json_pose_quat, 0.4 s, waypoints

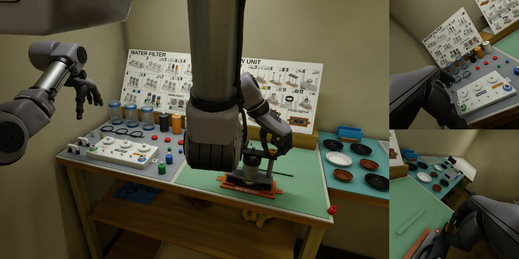R 418 -388 157, 0 -1 -100, -8 -100 1, 21, tips 15 29 124, 22 66 126, 5 63 125, -12 43 56, -28 40 51. L 436 224 236, 0 0 -100, -100 0 0, 96, tips 15 12 123, 26 -105 124, 5 -106 125, -16 -106 122, -40 -102 103. Base. Camera -264 -261 569, 87 15 -47, 18 -98 1
{"right": {"position": [0.418, -0.388, 0.157], "rotation": [0.003, 0.999, -0.042, 0.000], "gripper": 0.021, "thumb": [0.015, 0.029, 0.124], "index": [0.022, 0.066, 0.126], "middle": [0.005, 0.063, 0.125], "ring": [-0.012, 0.043, 0.056], "little": [-0.028, 0.040, 0.051]}, "left": {"position": [0.436, 0.224, 0.236], "rotation": [0.000, 0.707, -0.707, 0.000], "gripper": 0.096, "thumb": [0.015, 0.012, 0.123], "index": [0.026, -0.105, 0.124], "middle": [0.005, -0.106, 0.125], "ring": [-0.016, -0.106, 0.122], "little": [-0.040, -0.102, 0.103]}, "base": [0.000, 0.000, 0.000]}

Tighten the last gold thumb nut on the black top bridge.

{"right": {"position": [0.418, -0.388, 0.156], "rotation": [-0.001, 0.957, 0.291, -0.002], "gripper": 0.025, "thumb": [0.015, 0.026, 0.124], "index": [0.022, 0.069, 0.126], "middle": [0.005, 0.066, 0.125], "little": [-0.027, 0.040, 0.051]}, "left": {"position": [0.437, 0.224, 0.235]}, "base": [0.000, 0.001, 0.001]}
